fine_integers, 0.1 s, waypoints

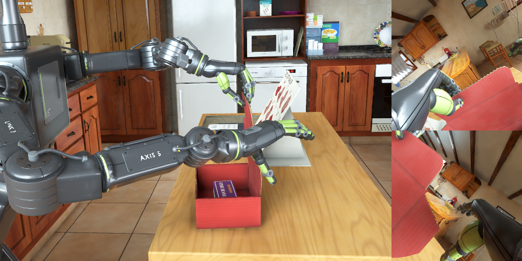R 667 -243 205, 68 24 -69, 60 34 72, 96, tips 15 -12 123, 21 106 124, 4 106 125, -13 107 122, -28 104 102. L 605 -18 287, 45 -7 -89, -89 1 -45, 0, tips 15 -38 124, 21 -52 124, 4 -51 125, -13 -52 122, -28 -55 109. Base. Camera 478 -1135 518, 0 96 -27, 100 -1 -4
66701,-24254,20489,13184,21308,8347,9600,1497,-1231,12294,2109,10573,12421,422,10623,12499,-1287,10671,12180,-2776,10432,10215,60505,-1784,28678,-19532,20164,-5441,0,1509,-3801,12400,2080,-5154,12429,449,-5141,12486,-1270,-5169,12172,-2823,-5455,10927,0,0,0

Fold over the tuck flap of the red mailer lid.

66768,-24254,20437,13190,21311,8343,9600,1500,-1230,12296,2105,10592,12418,423,10640,12497,-1280,10622,12182,-2766,10419,10301,59705,-1778,28078,-18774,19306,-6409,0,1691,-5730,11643,1979,-4448,12146,469,-4691,12270,-1256,-4758,12013,-2729,-5155,10850,0,22,4
